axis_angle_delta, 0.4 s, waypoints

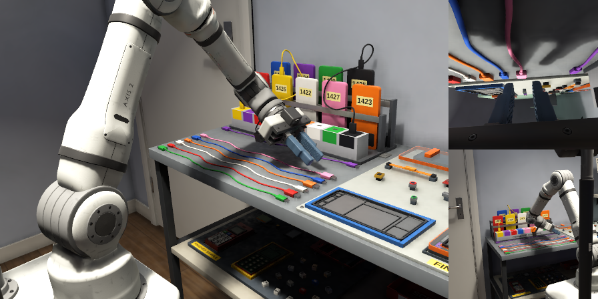R 531 -116 817, -6 -82 -57, 100 -7 -1, 23. Base. Camera -181 -621 1152, 63 70 -34, 72 -69 -7

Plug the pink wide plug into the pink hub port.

position: -0.4 -3.1 -1.7; rotation: 0.57 -0.04 -0.82 0.1
base: 0.0 0.0 0.0
